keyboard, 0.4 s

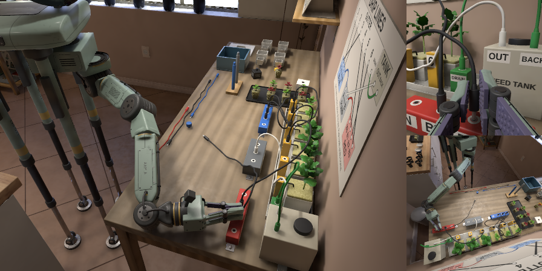R 83 655 478, 100 -2 6, 6 -2 -100, 11. Base. Camera 724, -1 63 78, 100 1 0

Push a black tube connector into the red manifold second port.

> a9 f1 s1 x11
